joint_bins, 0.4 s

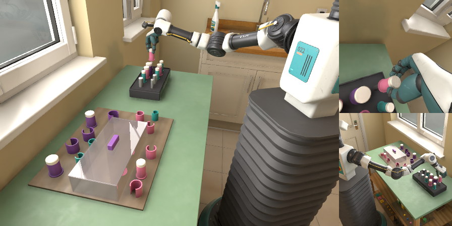R joints 32 59 61 22 -79 47, 405 -761 173, 0 0 -100, 29 -96 0, 23, tips 15 25 124, 24 63 126, 6 65 125, -10 43 56, -22 41 51. Torso joints 378. Base. Camera 673 548 616, -24 -80 -55, -96 26 5

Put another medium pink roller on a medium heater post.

128 128 127 128 129 128 22 128 128 128 128 128 128 128 128 128 128 128 128 128 128 128 128 128 128 128
